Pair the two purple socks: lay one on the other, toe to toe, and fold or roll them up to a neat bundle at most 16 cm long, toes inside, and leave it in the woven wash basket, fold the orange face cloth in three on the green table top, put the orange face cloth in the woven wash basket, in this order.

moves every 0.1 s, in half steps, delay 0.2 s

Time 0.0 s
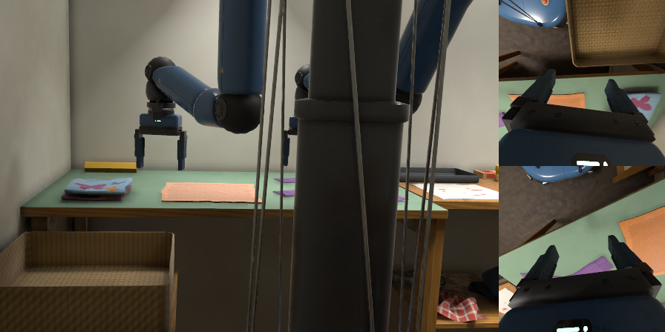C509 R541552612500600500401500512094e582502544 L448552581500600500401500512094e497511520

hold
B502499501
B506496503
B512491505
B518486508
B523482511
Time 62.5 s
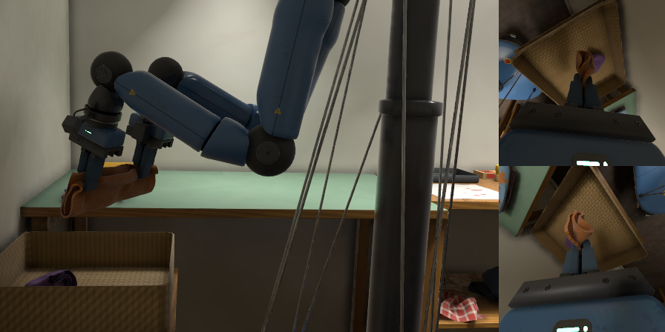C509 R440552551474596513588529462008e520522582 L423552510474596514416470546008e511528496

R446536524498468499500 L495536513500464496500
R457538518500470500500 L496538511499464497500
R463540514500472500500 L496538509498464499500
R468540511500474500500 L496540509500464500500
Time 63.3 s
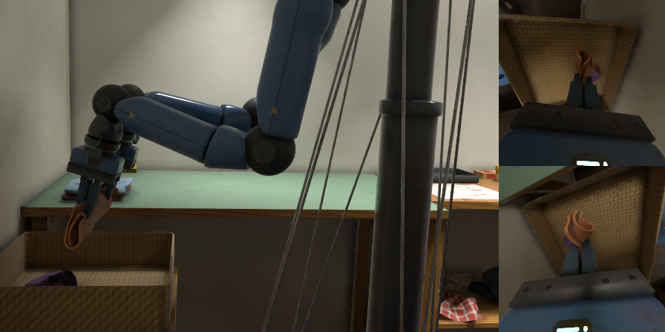C509 R418569560475597499597525504008e508518586 L420569515474597500403474500008e512528498

R490600503 L497600501
R500602500 L502602501
R516600502500498504500 L515598501500500504500
R533594504500498506500 L531594503500500506500
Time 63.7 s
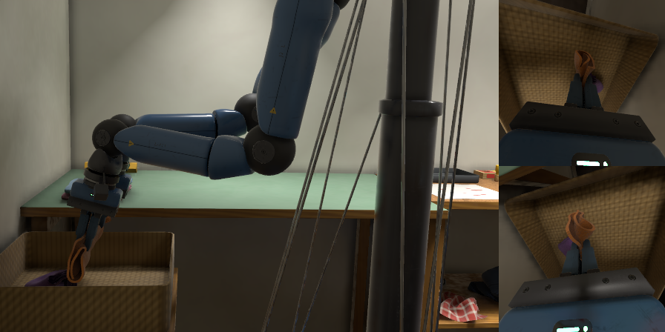C509 R414590561475597497596525510008e503515585 L419590516474597497404474490008e511528499

R547582505501498509500 L547580505499500508500
R554566506500498511500 L554564504498498510500
R547546505498500510500 L545546505500498511500
R531530503499500508524 L531532503500502506525
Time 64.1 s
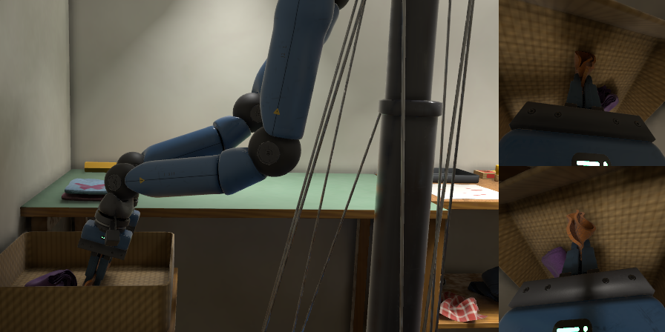C509 R420608561471596497595529511008e505516586 L425608517471596497405471490008e516529498

R515516501 L515516501
hold
L503502497500498500500
hold
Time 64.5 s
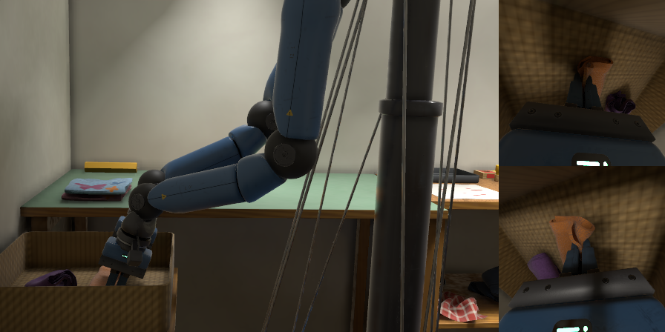C509 R427615562466594496593534510016e513520587 L432615518466594497407466491008e522529497

hold
hold
hold
hold
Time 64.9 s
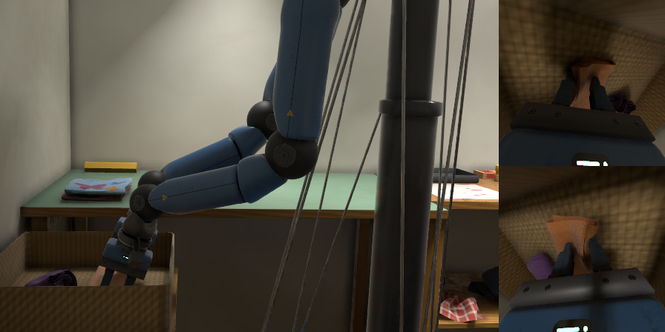C509 R427615562466594496593534510032e513520587 L432615518466594496407466490033e522529496

hold
hold
L497500501
hold
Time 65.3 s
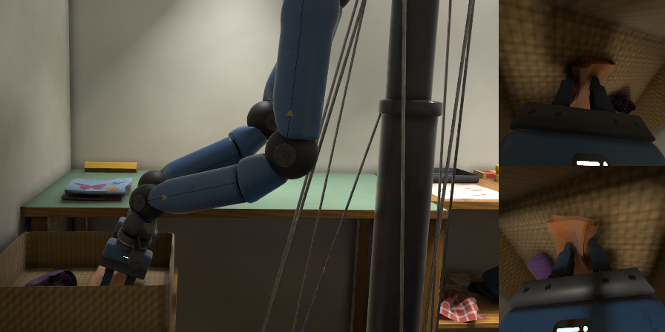C509 R427615562466594496593534511032e513520587 L432615518466594496407466490033e522529496

hold
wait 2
R514484503 L515484501
R526464504 L526464504
R523434502 L523434502
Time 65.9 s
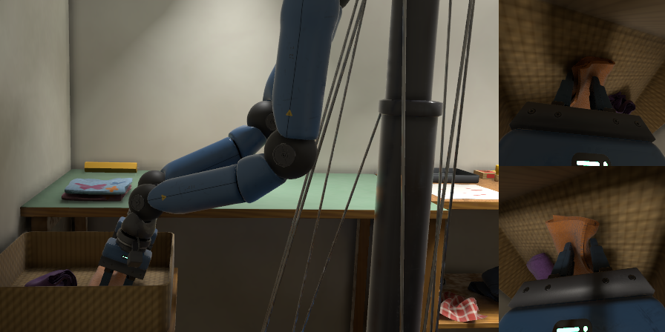C509 R427615562466594496593534510032e513520587 L432615518466594496407466490033e522529496

R513408501 L513408501
R506398502 L504396500
R502396507 L500396494
R504396517 L508398484
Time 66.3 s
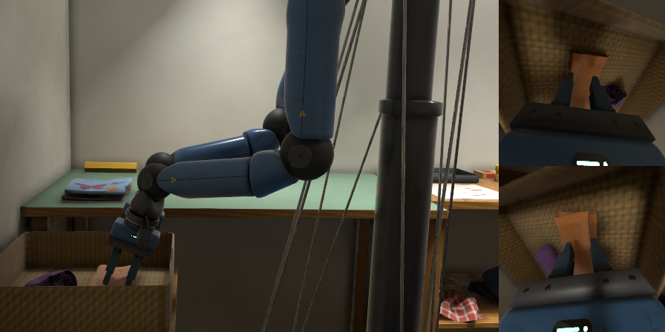C509 R431602563465594496593535511032e524525591 L436602518466594496407466490033e529529494

R512398526 L519398479
R517406528 L523406479
R516420525 L521420480
R509454514 L511454487
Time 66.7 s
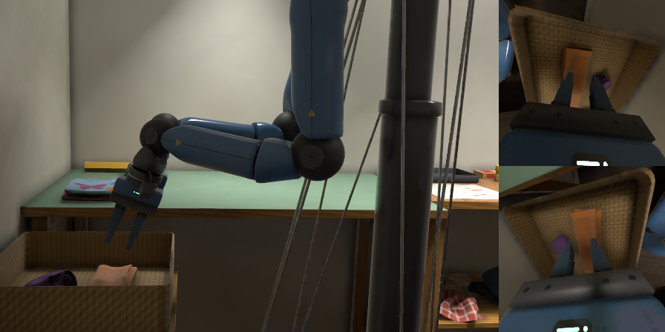C509 R433579566466594496593535511032e529527594 L438579515466594496407466490033e534529492

L502486494
hold
R498500499
hold
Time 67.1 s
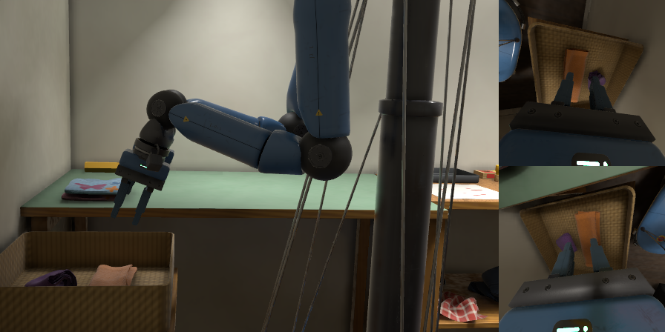C509 R436568569466594496593535511032e531527595 L441568513466594496407466490033e536528492

hold
hold
hold
hold
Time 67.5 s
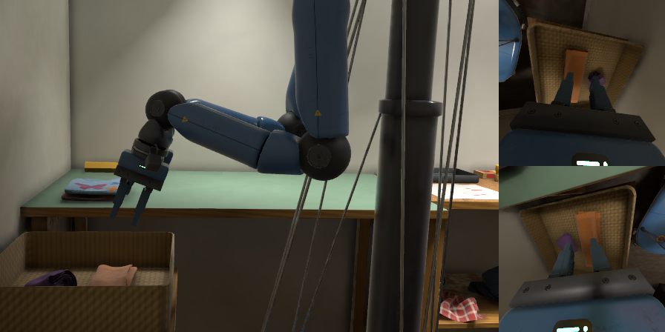C509 R435568569466594496593534511032e531527594 L441568512466594496407466490033e536528492

hold
hold
hold
hold
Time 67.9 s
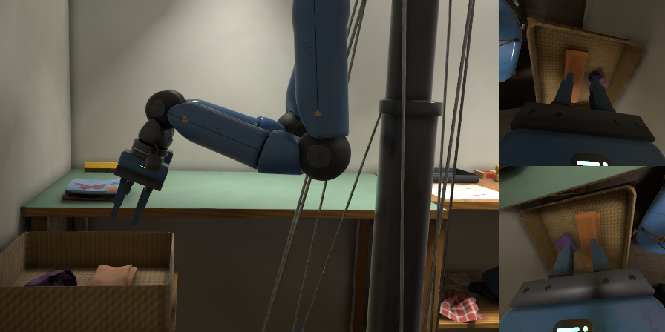C509 R435568569466594496593534511032e531527594 L441568512466594496407466490033e536528492

hold
hold
hold
hold
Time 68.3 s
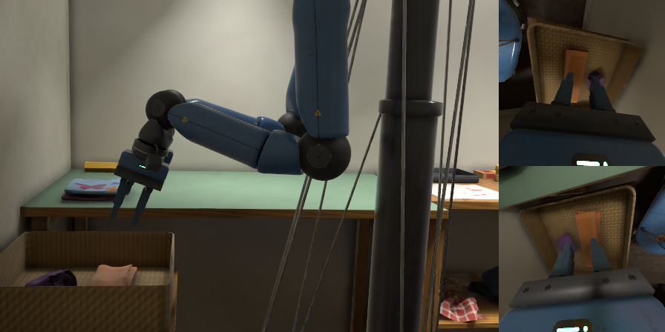C509 R435568569466594496593534511032e531527594 L441568512466594496407466490033e536528492

done
